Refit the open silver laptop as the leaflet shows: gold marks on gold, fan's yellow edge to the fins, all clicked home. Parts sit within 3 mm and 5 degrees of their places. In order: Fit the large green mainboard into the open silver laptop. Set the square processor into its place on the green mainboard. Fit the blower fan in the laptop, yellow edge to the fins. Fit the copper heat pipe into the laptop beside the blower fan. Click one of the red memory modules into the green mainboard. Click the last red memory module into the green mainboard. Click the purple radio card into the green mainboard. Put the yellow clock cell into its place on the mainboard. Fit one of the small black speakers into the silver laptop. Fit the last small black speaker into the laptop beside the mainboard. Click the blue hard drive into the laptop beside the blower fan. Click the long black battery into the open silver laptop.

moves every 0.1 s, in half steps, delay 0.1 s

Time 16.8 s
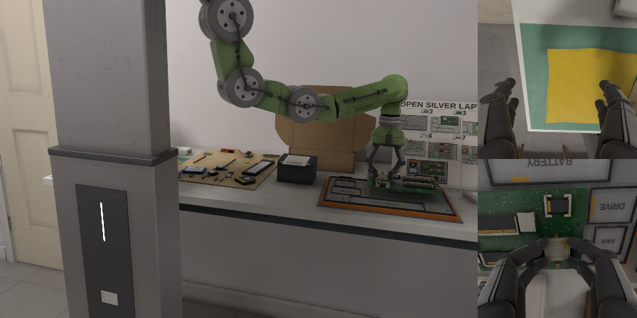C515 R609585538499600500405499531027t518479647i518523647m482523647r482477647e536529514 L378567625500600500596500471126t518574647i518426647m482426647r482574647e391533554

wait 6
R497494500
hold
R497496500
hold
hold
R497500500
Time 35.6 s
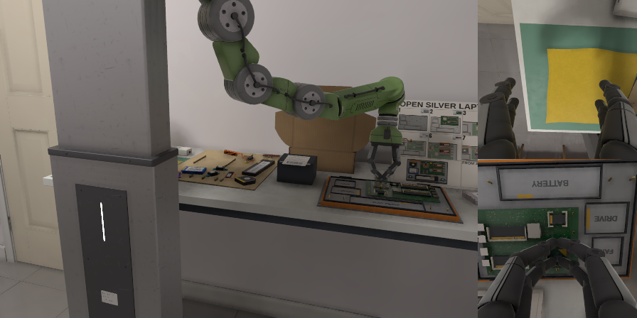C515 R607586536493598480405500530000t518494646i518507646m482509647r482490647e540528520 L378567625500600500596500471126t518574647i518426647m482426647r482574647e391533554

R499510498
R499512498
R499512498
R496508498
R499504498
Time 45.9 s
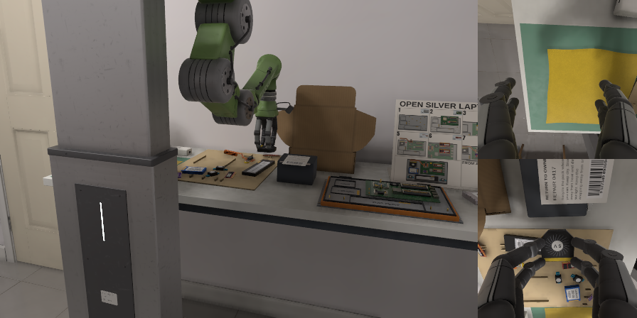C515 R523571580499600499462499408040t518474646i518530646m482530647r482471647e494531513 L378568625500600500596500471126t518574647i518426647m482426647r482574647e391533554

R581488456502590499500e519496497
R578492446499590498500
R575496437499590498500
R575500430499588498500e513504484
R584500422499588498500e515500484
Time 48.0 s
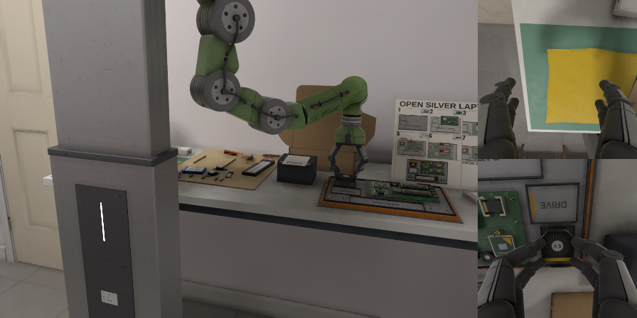C515 R583587548500600500405500531040t518474646i518530646m482530647r482471647e516537513 L378567625500600500596500471126t518574647i518426647m482426647r482574647e391533554

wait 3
R497504500
R498508501
R498512501
R497512500
R497512497
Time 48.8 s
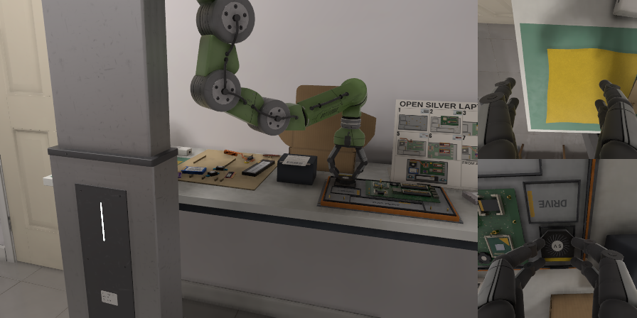C515 R583589548499600500405500531040t518474646i518530646m482530647r482471647e516538513 L378567625500600500596500471126t518574647i518426647m482426647r482574647e391533554

R499510498
R499506498
R499504498
hold
hold
hold
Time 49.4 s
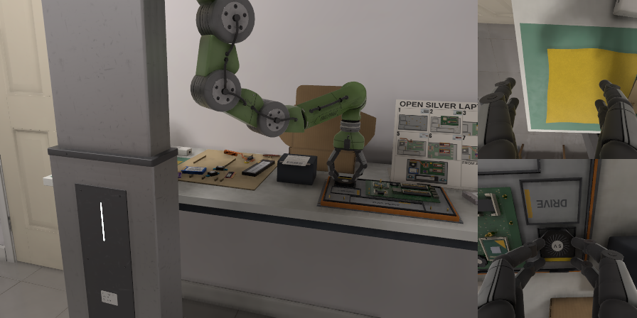C515 R583591548500600500405500531040t518474646i518530646m482530647r482471647e515539513 L378567625500600500596500471126t518574647i518426647m482426647r482574647e391533554

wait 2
R499500498t500512496i500478493m500477493r500525492
R499498498t500505499i500488497m500487497r500514496
R499496498t500496500i500499499m500499499r500501499
R499494498t500493501i500503500m500503500r500496500
R499490498i500504500m500504500
R499486498r500496500
R494474502t500499500r500498500
R488460510
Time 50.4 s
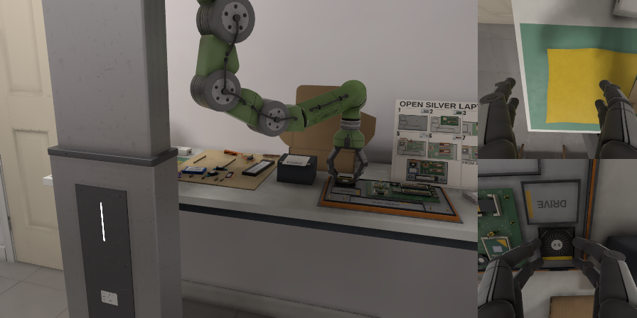C515 R583590548500600500405500531048t518468647i518532646m482532646r482468647e515538513 L378567625500600500596500471126t518574647i518426647m482426647r482574647e391533554

R468444527
R447436543
R431432557
R421434568
R414440572500502500500
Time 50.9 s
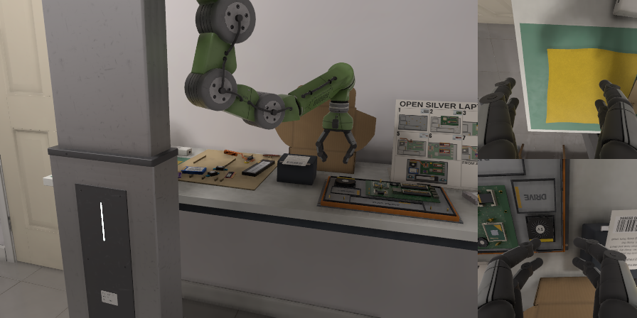C515 R573576557500600500405500531050t518467647i518533646m482533646r482467647e512533515 L378567625500600500596500471126t518574647i518426647m482426647r482574647e391533554

R411448571
R405460571e471468515
R400474571500502503500e472474516 Le500500500
R397492568e473496518
R396506566501502502500e474512519
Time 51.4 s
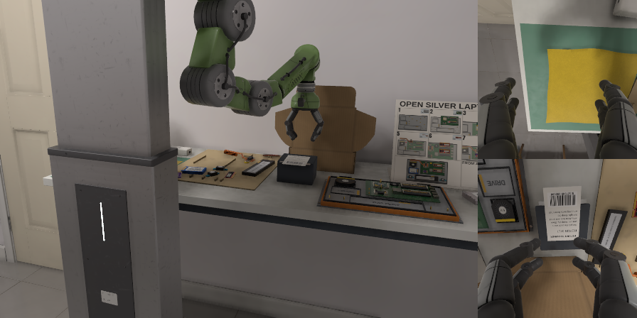C515 R550563576501600499405501532050t518467647i518533646m482533646r482467647e504526520 L378567625500600500596500471126t518574647i518426647m482426647r482574647e391533554

R395516565e473510518
R395526562501502502500e473506518
R398534559e476512524
R400540562
R407542570
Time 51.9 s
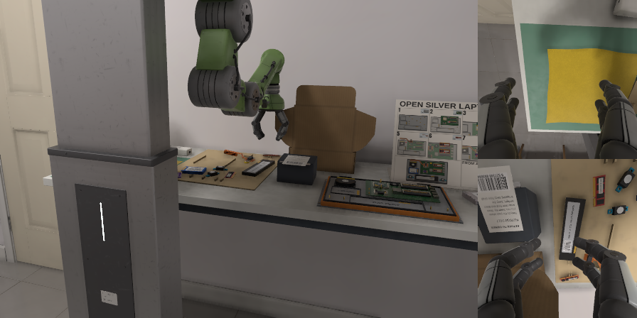C515 R523569594501600499406501534050t518467647i518533646m482533646r482467647e497528525 L378567625500600500596500471126t518574647i518426647m482426647r482574647e391533554

R416540580503502500500
R436540595
R461536605
R489526607
R512520603
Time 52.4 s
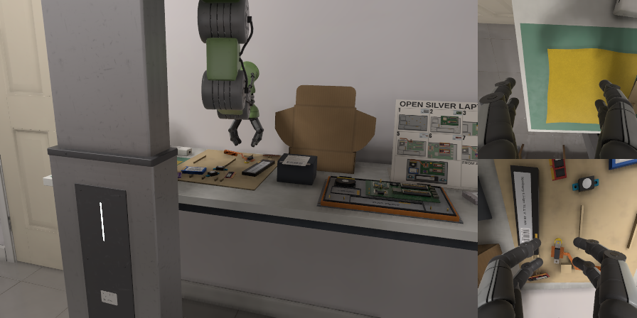C515 R504579616501600499406501535050t518467647i518533646m482533646r482467647e493532542 L378567625500600500596500471126t518574647i518426647m482426647r482574647e391533554

R522516587
R521516567
R514516538503500500500
R510516518
hold
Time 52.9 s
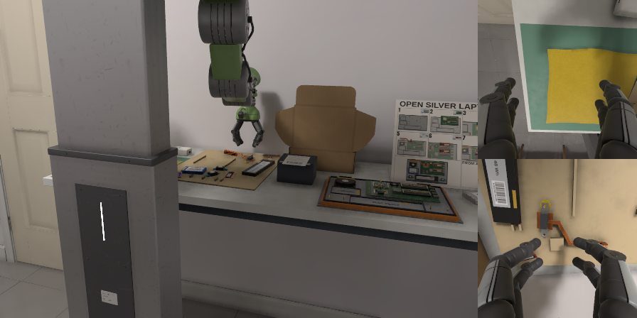C515 R507585637501600499406501535050t518467647i518533646m482533646r482467647e496525561 L378567625500600500596500471126t518574647i518426647m482426647r482574647e391533554

R503502500
hold
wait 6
R502498496
hold
hold
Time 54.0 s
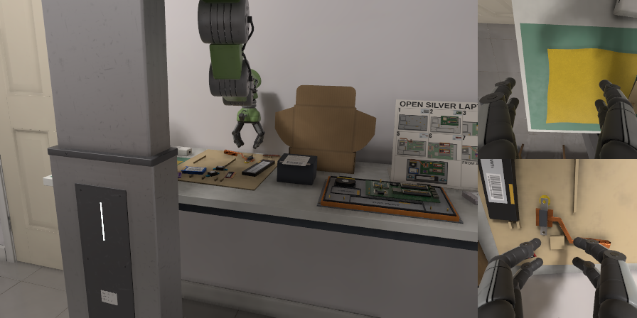C515 R507586638501600500406501535050t518467647i518533646m482533646r482467647e496525561 L378567625500600500596500471126t518574647i518426647m482426647r482574647e391533554

hold
R503498476500506500500t500506500i500495500m500495500r500506500
R505496454501512502500t500511500i500489500m500489500r500511500
R506498434500516503500t500511500i500489500m500488500r500511500
R508498433500518503500t500505499i500493499m500492499r500508498
R507506449498514501500t500518493i500474490m500474490r500527489
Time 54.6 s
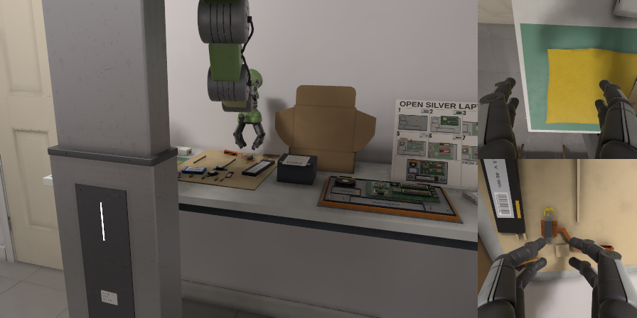C515 R508586630500600500409500541032t518476647i518525646m482525646r482475647e496530554 L378567625500600500596500471126t518574647i518426647m482426647r482574647e391533554

R503510473t500501500i500498500m500498500r500502500
Rt500510497i500487496m500487496r500513496
R500504497t500492504i500511505m500511505r500488505
Rt500495502
hold
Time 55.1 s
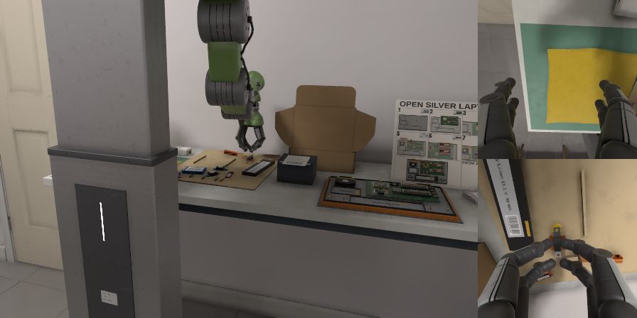C515 R509587623499600500412500547009t518486644i518512643m482511643r482489643e496534548 L378567625500600500596500471126t518574647i518426647m482426647r482574647e391533554

Ri500504501
Rt500499500
hold
hold
hold
R500514497503498503500
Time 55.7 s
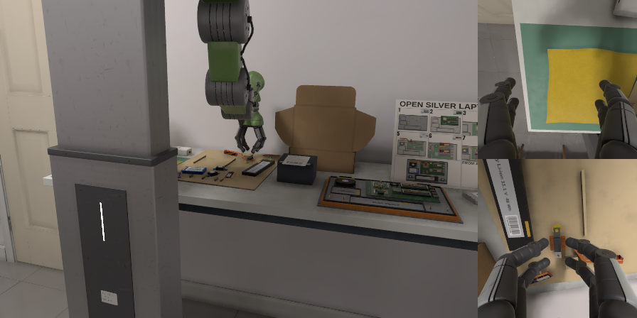C515 R509587623499600499412500547025t518479646i518521646m482520647r482479647e496534548 L378567625500600500596500471126t518574647i518426647m482426647r482574647e391533554

R500530497504496505500
R500534497504496505500
R500526500504498505500
R500518500503498503500
R502512499
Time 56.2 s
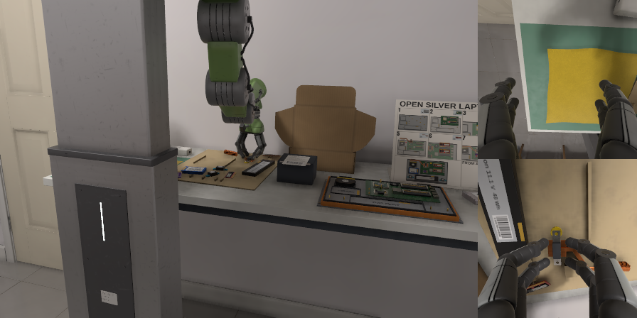C515 R509594623496600502411495545025t518479646i518521646m482520647r482479647e497537546 L378567625500600500596500471126t518574647i518426647m482426647r482574647e391533554

R500506497
hold
hold
hold
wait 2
Rt500501500i500499500m500498500r500501500
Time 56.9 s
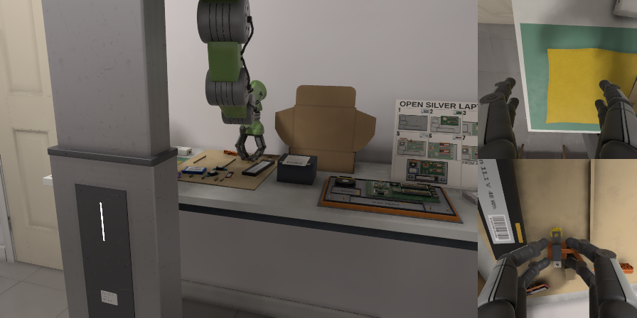C515 R509595623496600502410495544025t518479646i518521646m482520647r482479647e497537546 L378567625500600500596500471126t518574647i518426647m482426647r482574647e391533554

Rt500505500i500495500m500495500r500505500
R500500497m500494500
Rt500505500i500495500m500494500r500505500
Rt499500500i500501500m500494500r500505500
Rt500499500i500501500m500494500r500501500
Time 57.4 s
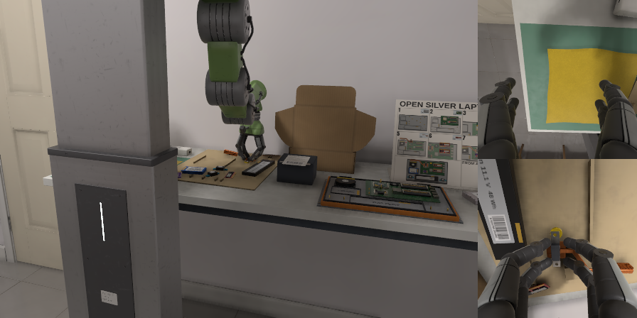C515 R509595623496600502410495544018t518483647i518517647m482516647r482483647e497537546 L378567625500600500596500471126t518574647i518426647m482426647r482574647e391533554

Rm500493499
Rt500506498i500492498m500491497r500508497
Rt500513496i500483494m500483492r500518493
Rt500518493i500475489m500474487r500526488
Rt500517493i500477489m500473486r500526488
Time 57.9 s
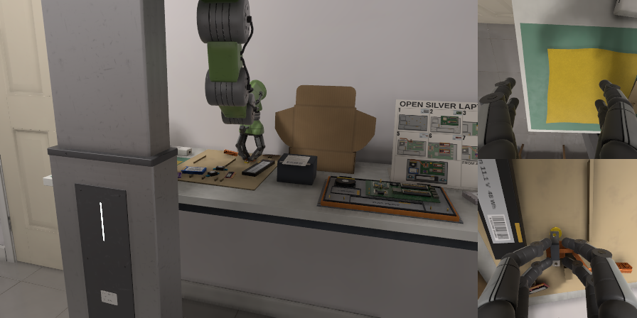C515 R509595624496600502410495544015t518484646i518515646m482515648r482484647e497537546 L378567625500600500596500471126t518574647i518426647m482426647r482574647e391533554

R503500497
R503498497i500476488r500524488
R502492496m500474487
R500486497t499515493i500477489
R500478497t499509496i500482492m500478490r500520492
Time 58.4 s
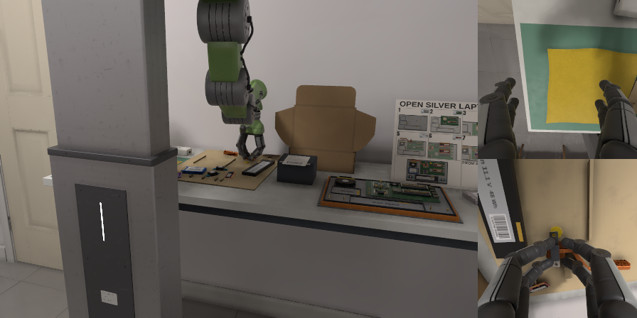C515 R509594623495600503410495544009t520490645i518514646m482515647r482486646e497537546 L378567625500600500596500471126t518574647i518426647m482426647r482574647e391533554

R502470499t499506497i500484493m500480491r500516493
R500468497i500491496
R500470497
R499478498t499506497i500489494m500478489r500518492
R502486499t499508496i500486493m500476488r500520491
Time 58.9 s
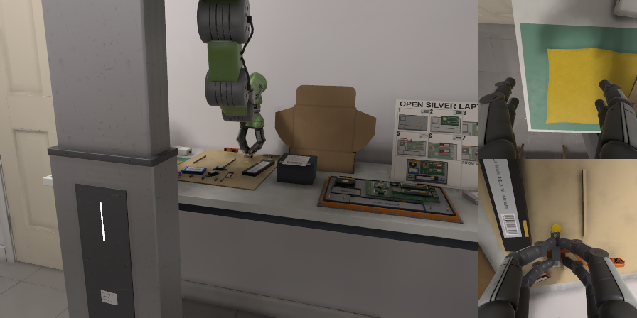C515 R509588623496600502410495544002t520491644i518509644m482515648r482487645e497535547 L378567625500600500596500471126t518574647i518426647m482426647r482574647e391533554

R502492499t499510495i500484492m500473486r500522489
Rr500523489
R500498497
hold
hold
R501482486
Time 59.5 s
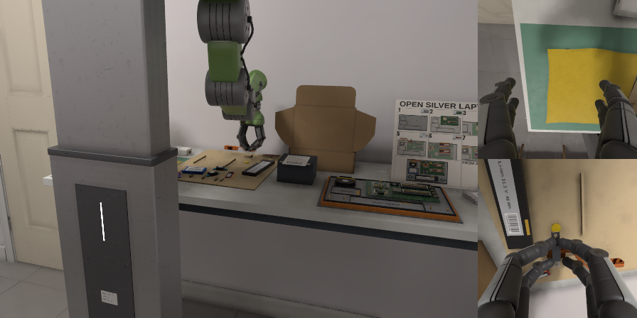C515 R509586623496600502410495544001t520492644i518509644m482515648r482487645e497534547 L378567625500600500596500471126t518574647i518426647m482426647r482574647e391533554

R504464470
R509454440
R514456412
R524462390499498498500
R538468382
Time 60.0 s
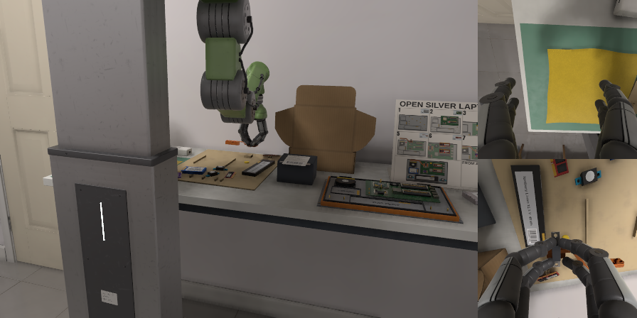C515 R511577609496600503410495544001t520492644i518509644m482515648r482487645e496535537 L378567625500600500596500471126t518574647i518426647m482426647r482574647e391533554

R559474388497498500500
R578478398497496500500
R594482413
R604484421499496498500
R610486429497496497500e519468479 Le500502500
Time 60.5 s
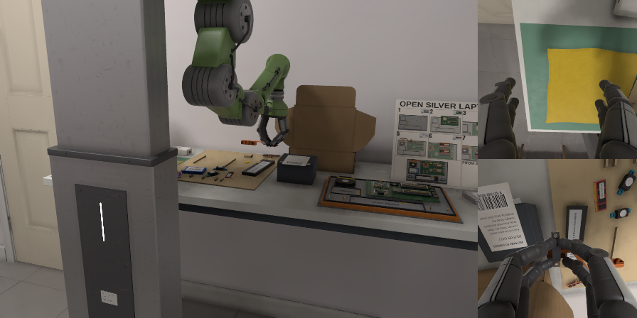C515 R529571583497600502409496542001t520492644i518509644m482515648r482487645e497533518 L378567625500600500596500471126t518574647i518426647m482426647r482574647e391533554

R614488433497496497500
R618488438499496498500
R619490439499496498500
R621490441499494496500
R619494442
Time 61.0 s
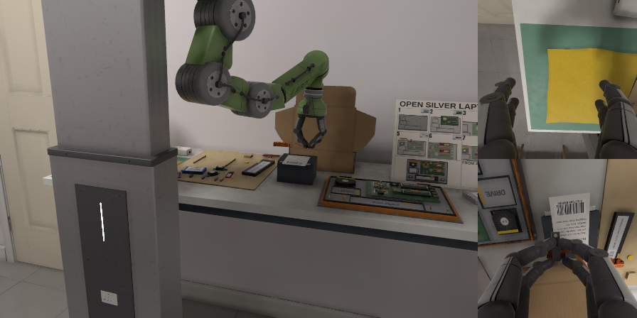C515 R559568567497600501407497538001t520492644i518509644m482515648r482487645e505527515 L378567625500600500596500471126t518574647i518426647m482426647r482574647e391533554

R619498439499496496500
R616502439500496497500
R616508439500496497500
R612518437499496496500
R601532439
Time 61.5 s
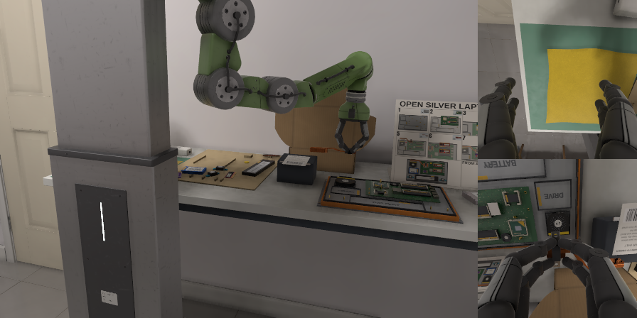C515 R589570552498600501406498534001t520492644i518509644m482515648r482487645e521523517 L378567625500600500596500471126t518574647i518426647m482426647r482574647e391533554

R585546442500498497500
R564550452500498497500
R545546464
R524536479
R511526491
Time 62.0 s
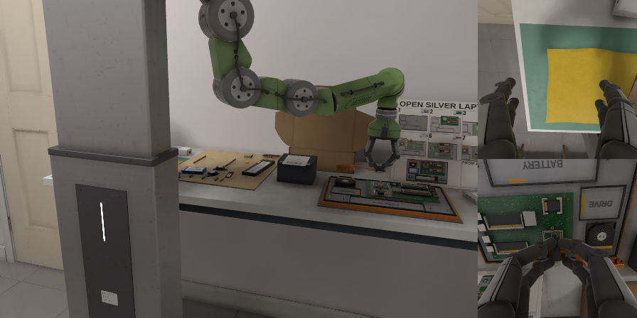C515 R607581540499600500405499532001t520492644i518509644m482515648r482487645e534525515 L378567625500600500596500471126t518574647i518426647m482426647r482574647e391533554

R502512496
Rt499504498i500492497m500479490r500516493
R499498498
hold
hold
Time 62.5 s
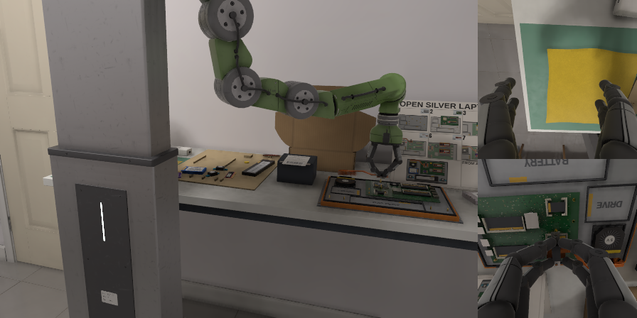C515 R608584539500600500405500533002t520491644i518509645m482515648r482487645e535526514 L378567625500600500596500471126t518574647i518426647m482426647r482574647e391533554

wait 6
R496498498
R494496500
hold
hold
R499498498
R499500498
R500506500
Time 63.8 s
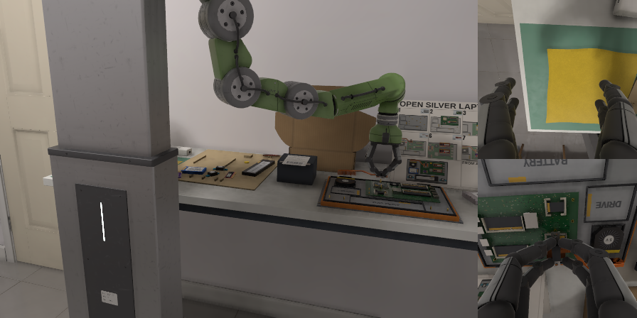C515 R608584539500600500405500533002t520491644i518509645m482515648r482487645e535527514 L378567625500600500596500471126t518574647i518426647m482426647r482574647e391533554

R500512500
R499516498502498499500
R499518498
R499516498
R499512498
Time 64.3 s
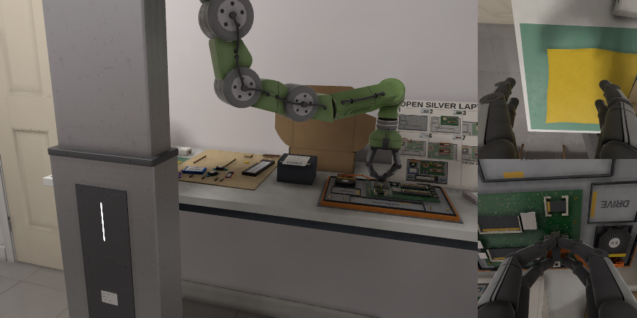C515 R608588539501600501405500532002t520491644i518509645m482515648r482487645e534528514 L378567625500600500596500471126t518574647i518426647m482426647r482574647e391533554

R499510498
R499508498
Rt499506497i500490495m500477489r500520491
Rt499505498i500493496m500480490r500518492
Ri500492496m500478490r500520491
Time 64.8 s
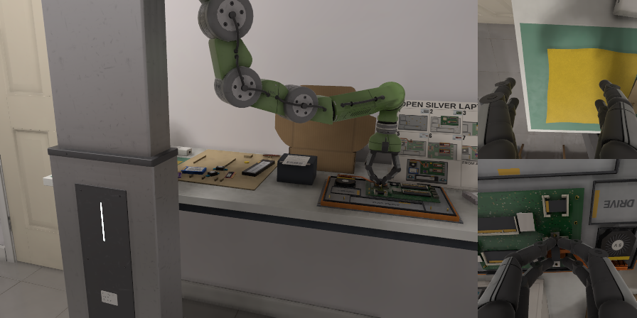C515 R608590539500600501405500532001t520491644i518508644m482515647r482486646e535529514 L378567625500600500596500471126t518574647i518426647m482426647r482574647e391533554

Rt499507497i500490495m500476488r500522489
Rt499509496i500488494m500474487r500524488
Ri500487494m500473486r500525487
Rr500525488
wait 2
R499506498
R499514498
R499524498
R499534498
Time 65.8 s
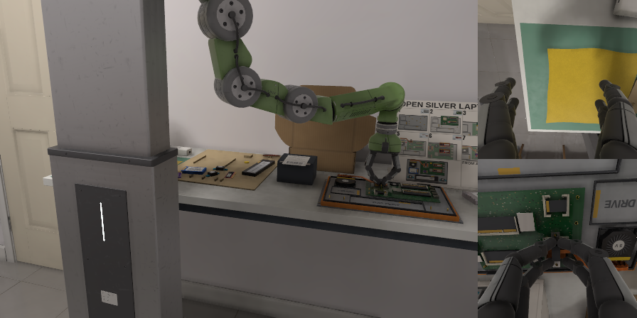C515 R608591539501600502405500532001t520491644i518508644m482516647r482487645e535529514 L378567625500600500596500471126t518574647i518426647m482426647r482574647e391533554

R499542498t499509495i500484492m500473487r500523489
R499546498
R499546498
hold
R499532498
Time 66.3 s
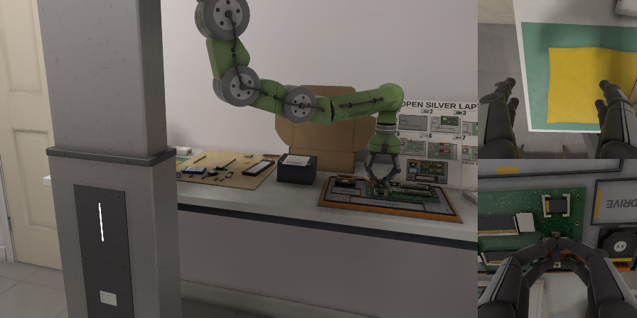C515 R608591539502600503405501532000t520492643i518508644m482517646r482487645e535530514 L377567624501600500596500471126t518574647i518426647m482426647r482574647e391533554

R499518498
R498508501
R497498500
R497496500
R500494500
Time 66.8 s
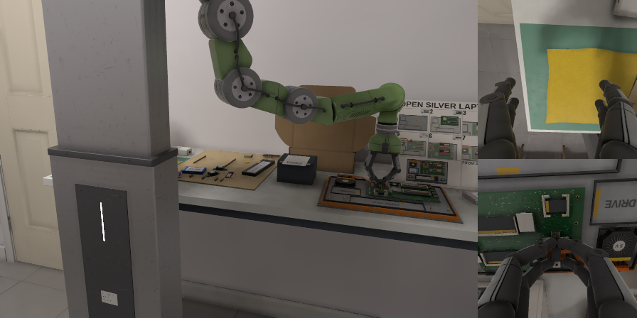C515 R608591539500600502405500532000t520492644i518508644m482516647r482487645e534530514 L378567625500600500596500471126t518574647i518426647m482426647r482574647e391533554

Rt499508496i500487493m500475489r500520491
Rt499510495i500485492m500473487r500523489
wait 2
Rt499505498i500492497m500486495r500512496
R500492500t500499500i500499500m500499500r500501500
R499490498i500501500m500501500r500499500
R498490501t500498500i500501500m500502500r500499500
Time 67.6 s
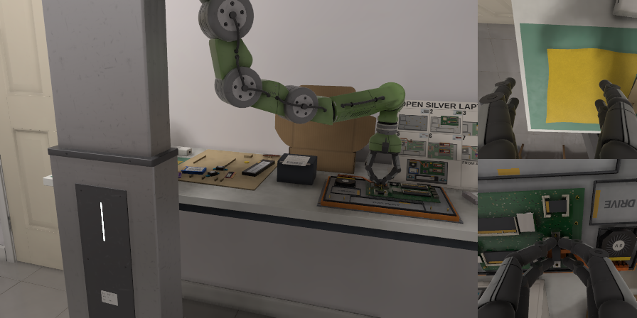C515 R608591539500600501405500532002t520491644i518510645m482516647r482486646e534529514 L378567625500600500596500471126t518574647i518426647m482426647r482574647e391533554

R498488501t500497500i500501499m500503500r500499499
R496488501t500496501i500502500m500504500r500497500
R490476504t500495501i500506500m500504500r500496500
R478464514t499494502i500507502r500496501
R451460535t499494502i500507502m500501500r500497501
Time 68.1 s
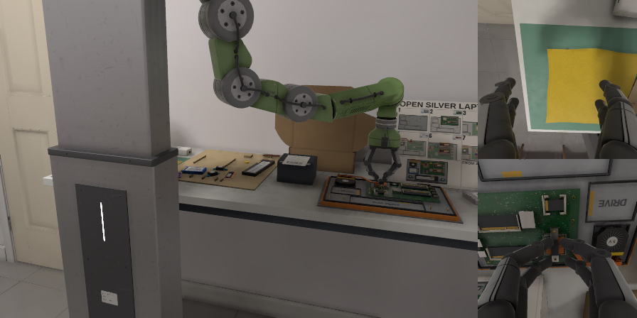C515 R607586540501600501405500532011t520486645i518513644m482520647r482482646e534528514 L378567625500600500596500471126t518574647i518426647m482426647r482574647e391533554

R424462555498498501500t499495502i500506502
R404466570r500498500
R395468577500496500500t499498500
R391472578r500499500
R389474577500496503500t500499500
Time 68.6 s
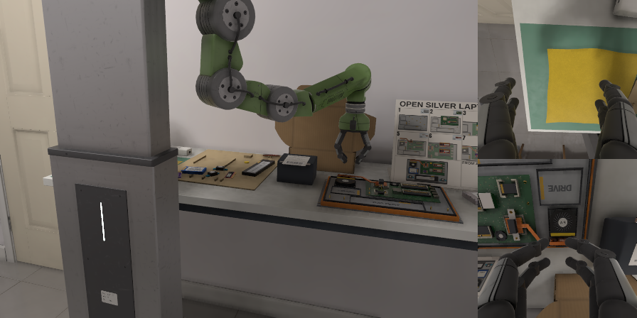C515 R586577557502600501405501530024t518480646i518520646m482521647r482480646e521529517 L378567625500600500596500471126t518574647i518426647m482426647r482574647e391533554

R387478574500496503500
R384482568500496503500
R378488561500496503500
R373492555500496503500
R370498546501494502500
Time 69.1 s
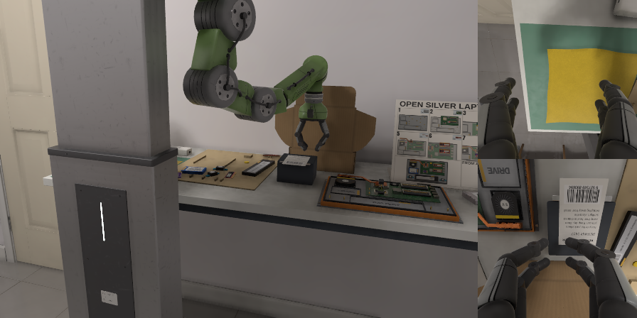C515 R556572575501600500404501527025t519479647i518520646m482521647r482479646e507530519 L378567625500600500596500471126t518574647i518426647m482426647r482574647e391533554

R370504539
R366512526500496503500
R364518517500496503500
R367524502500496503500
R367530490500496503500
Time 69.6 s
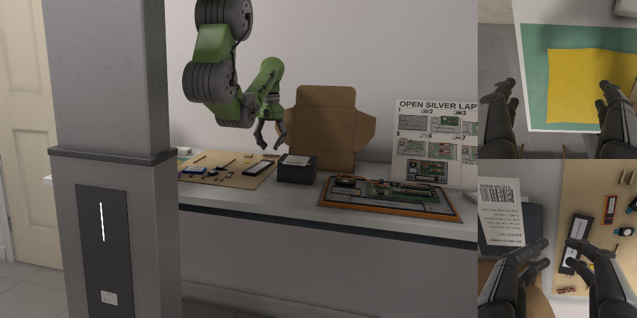C515 R521575583502600500403501523025t519479647i518520646m482521647r482479646e495534515 L378567625500600500596500471126t518574647i518426647m482426647r482574647e391533554

R378534478500496503500
R391538472
R412540475500498503500
R435542482
R461536489
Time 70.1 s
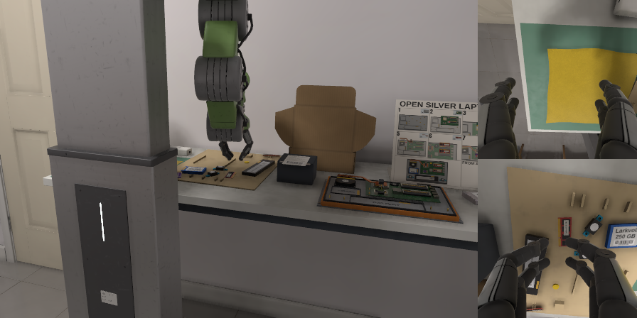C515 R493584579501600500402501520025t519479647i518520646m482521647r482479646e488542505 L378567625500600500596500471126t518574647i518426647m482426647r482574647e391533554

R483526493
R495514497
hold
R500500497
hold
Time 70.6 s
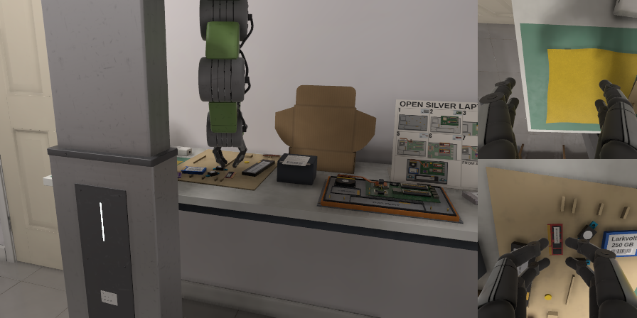C515 R490589578500600500402500520025t519479647i518520646m482521647r482479646e488545503 L378567625500600500596500471126t518574647i518426647m482426647r482574647e391533554

hold
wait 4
R503500497
hold
hold
hold
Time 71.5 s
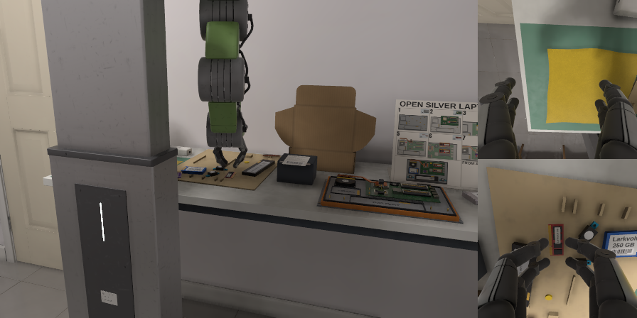C515 R490589578500600500402500520025t519479647i518520646m482521647r482479646e488545503 L378567625500600500596500471126t518574647i518426647m482426647r482574647e391533554

R500508500t500505500i500495500m500494499r500505500
R500518500
R502520499t500505500i500495500m500494499
R502518499t500503499i500495499m500495499r500505499
R502516499t500513494i500482492m500481492r500518492
R502514499t500503499i500496499m500497499r500504499
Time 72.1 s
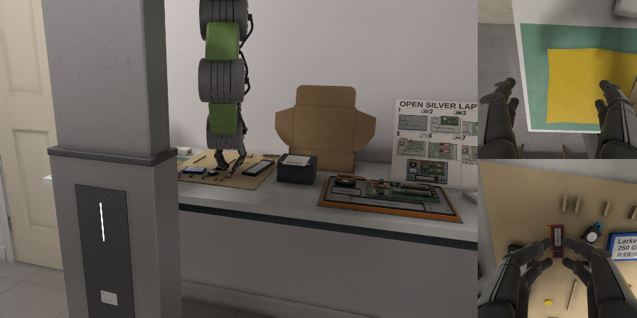C515 R490593578500600500402500520014t519485646i518515646m482515646r482484646e488547503 L378567625500600500596500471126t518574647i518426647m482426647r482574647e391533554

R500512497t500509497i500488495m500488495r500512495
R499508498t500494503i500508504m500508504r500493504
R502506499m500507503
R502506499
hold
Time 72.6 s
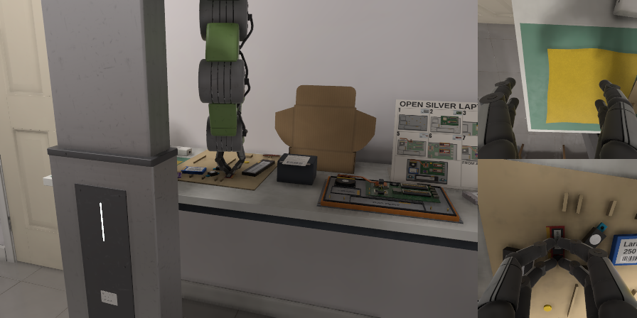C515 R490596578500600500402500520006t519488646i518510645m482510645r482489646e488548503 L378567625500600500596500471126t518574647i518426647m482426647r482574647e391533554

Ri500504501m500504501
Ri500505502m500504502
Rm500502501
Rt500502500i500502502m500498500r500503500
R499502496t500504501i500498502m500494500r500505500
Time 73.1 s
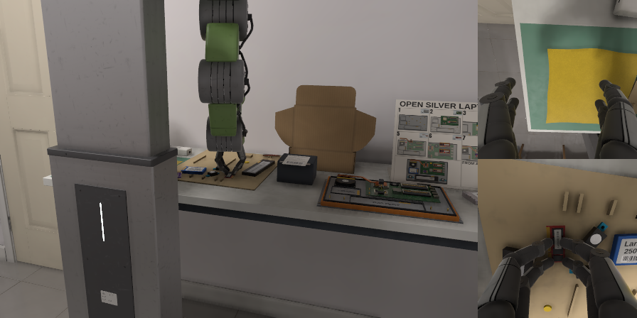C515 R490596578500600500402500520009t519486646i518511645m482515647r482486647e488548503 L378567625500600500596500471126t518574647i518426647m482426647r482574647e391533554

Rr500505500
R502502496t500505500i500497501m500495500r500506500
Rt500506500i500496501m500494500r500501500
Rt500506499i500496500m500498499
Rt500501499i500499499m500495498r500505498
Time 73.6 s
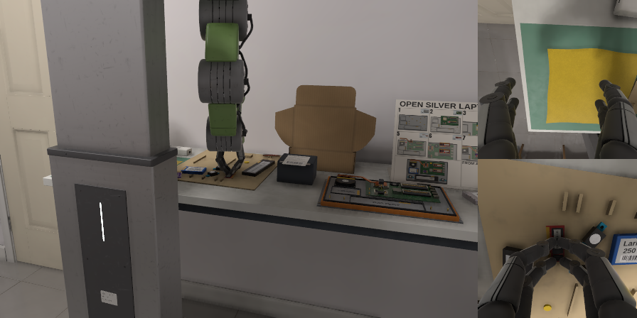C515 R490595578500600500402500520000t519493647i518507647m482510648r482490648e488548503 L378567625500600500596500471126t518574647i518426647m482426647r482574647e391533554

R502502496t500506496i500492496m500488494r500513495
R500498497t500512494i500485492m500479490r500521490
R500490497t500515492i500479489m500474486r500526486
R500482497i500480489
R500474497
R500470497
